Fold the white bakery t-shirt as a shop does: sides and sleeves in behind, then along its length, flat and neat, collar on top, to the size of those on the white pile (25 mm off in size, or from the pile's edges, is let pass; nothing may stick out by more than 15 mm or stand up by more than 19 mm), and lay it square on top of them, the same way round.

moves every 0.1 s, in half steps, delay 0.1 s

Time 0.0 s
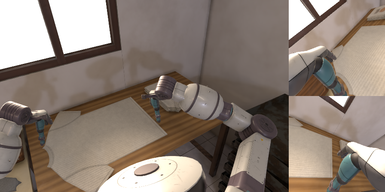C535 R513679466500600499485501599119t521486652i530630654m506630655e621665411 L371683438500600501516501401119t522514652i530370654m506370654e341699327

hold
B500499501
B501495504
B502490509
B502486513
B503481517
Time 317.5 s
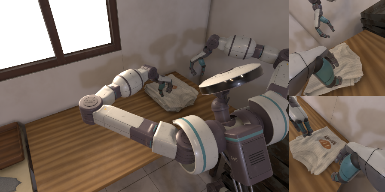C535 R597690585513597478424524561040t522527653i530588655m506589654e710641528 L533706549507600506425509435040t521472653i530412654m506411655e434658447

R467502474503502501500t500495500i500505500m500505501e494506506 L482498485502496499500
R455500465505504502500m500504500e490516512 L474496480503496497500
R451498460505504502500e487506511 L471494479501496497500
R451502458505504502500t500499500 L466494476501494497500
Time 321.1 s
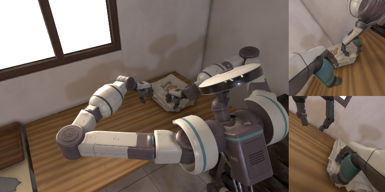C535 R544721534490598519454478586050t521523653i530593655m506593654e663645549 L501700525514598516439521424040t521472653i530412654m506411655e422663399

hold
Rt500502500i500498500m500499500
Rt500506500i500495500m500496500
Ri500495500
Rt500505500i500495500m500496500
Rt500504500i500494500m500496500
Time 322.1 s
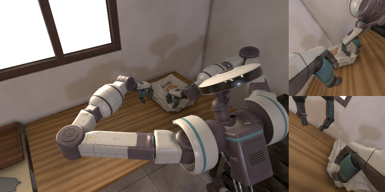C535 R544721534490598519454478586032t522532653i530583655m506586654e664645549 L501700525514598516439521424040t521472653i530412654m506411655e422663399

Rt500504500i500493499m500495500
Rt500505500i500492499m500495500
R500502500t499505500i500493500m500495500
Rt499505500i500495500m500495500e497494499
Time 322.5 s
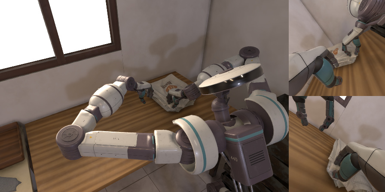C535 R544721534489598519454478586022t522536653i530576655m506581654e664645549 L501700525514598516439521424040t521472653i530412654m506411655e422663399

Rt500505500i500494500m500495500
Rt500505500i500493500m500495500
Rt500505500i500493500m500494500
Rt500506499i500492499m500494499
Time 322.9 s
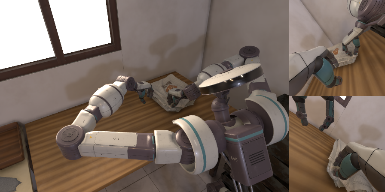C535 R544721534489598520454478586010t521542654i530570656m506575655e663644549 L501700525514598516439521424040t521472653i530412654m506411655e422663399

Rt500506499i500491498m500494499
Rt500506500m500494500
Ri500497499m500495500
Rt500501499m500494499
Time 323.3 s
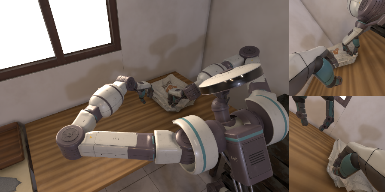C535 R544721534489598520454478586002t521546654i530565655m506570655e663644549 L501700525514598516439521424040t521472653i530412654m506411655e422663399

Rm500493499
Rm500493499
Rm500494499
Rt501509498i499494498m501498498
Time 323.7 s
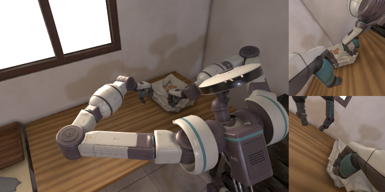C535 R544721534490598520454478586001t521544653i530565655m505565655e663644549 L501700525514598516439521424040t521472653i530412654m506411655e422663399

Rt503521493i499487494m501494496
Rt504532487i498480490m501491494
Rt505534485i499478489m501489494
Rt504533486i497479490
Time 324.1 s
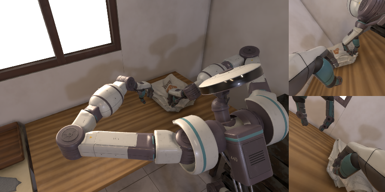C535 R544721534490598519454478586000t520548653i534562654m506564654e663644549 L501700525514598516439521424040t521472653i530412654m506411655e422663399

Ri495481491
Ri498479491
Ri499478490
hold
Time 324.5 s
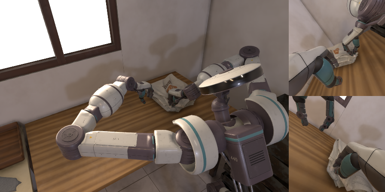C535 R544721534490598519454478586000t519548653i531563655m506564654e663644549 L501700525514598516439521424040t521472653i530412654m506411655e422663399

R500504500
R500504500
hold
hold
R501504502
hold
R498506501
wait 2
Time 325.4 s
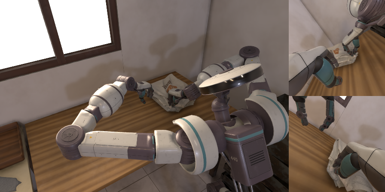C535 R544721534490598519454478586000t519548653i531563655m506564654e663644549 L501700525514598516439521424040t521472653i530412654m506411655e422663399

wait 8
R501492502
R501482502498500501500
R501476504496500501500
R502472506494500502500e518484491
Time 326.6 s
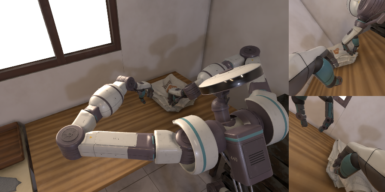C535 R544719534489598518454479586000t519548653i531563655m506564654e665643549 L500700525514598516439521424040t521472653i530412654m506411655e422663399

R500468506494500502500e523478492
R501468508494498502500
R502468512494498502500
R503466514494498502500
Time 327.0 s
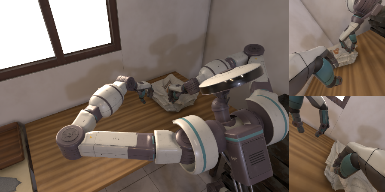C535 R544712536488598514453482587000t519548653i531563655m506564654e670639547 L500700525514598516439521424040t521472653i530412654m506411655e422663399

R504464518494498502500
R505464519492498503500e529484485
R506464523492498501500
R507466525492498501500
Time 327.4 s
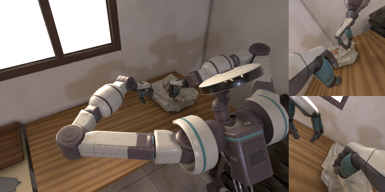C535 R545705539486599509452485587000t519548653i531562655m506564654e676636544 L501700525514598516439521424040t521472653i530412654m506411655e422663399

R506468530492498503500
R508470533492500503500
R509472535492498503500
R509474537492498503500
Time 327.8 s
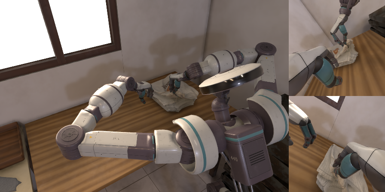C535 R546698545485599504452489587000t519548653i531562655m506564654e681636542 L501700525514598516439521424040t521472653i530412654m506411655e422663399

R508476540492498503500e524498489
R509480542492498503500e522500490
R509484542492498503500e521506492
R509488543492498503500e519506493
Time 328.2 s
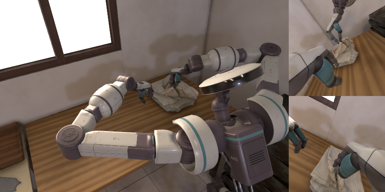C535 R549693554484599497450494586000t519548653i531562655m506564654e688637540 L501700525514598516439521424040t521472653i530412654m506411655e422663399

R511492543494500502500e515506495
R510494539494500502500
R509496537494498502500
R507498538494498502500
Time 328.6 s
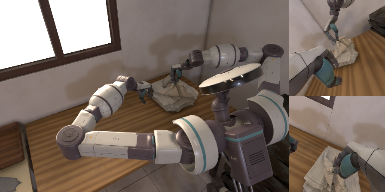C535 R550692562482598493450497586000t519548653i531562655m506564654e690638539 L501700525514598516439521424040t521472653i530412654m506411655e422663399

R508502533494498500500
R507506531494500500500
R506506530496500501500
R505506526496498501500
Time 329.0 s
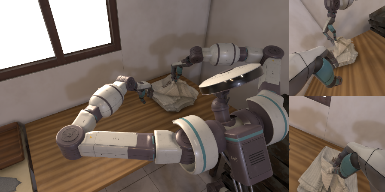C535 R552692570482598487449502586000t519548653i531562655m506564654e692641539 L501700525514598516439521424040t521472653i530412654m506411655e422663399

R506506521496498501500
R505506519496500501500
R502504512
Re497492499
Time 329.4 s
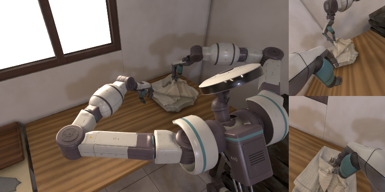C535 R553693574481597485448503585000t519548653i531562655m506564654e692643539 L501700525514598516439521424040t521472653i530412654m506411655e422663399

hold
hold
hold
hold
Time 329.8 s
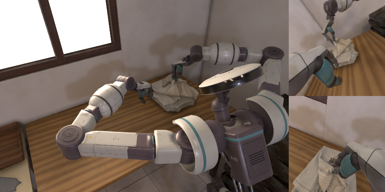C535 R553693575481597485448503585000t519548653i531562655m506564654e692642539 L501700525514598516439521424040t521472653i530412654m506411655e422663399

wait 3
R501498502 L515502512t500498500i500501500m500503499
R501498504 L529506521502500499500t500495500i500504500m500506500
R503498508 L540510528e502492540
R503496508 L543510529502500499500t500495500i500504500m500505500e505490543
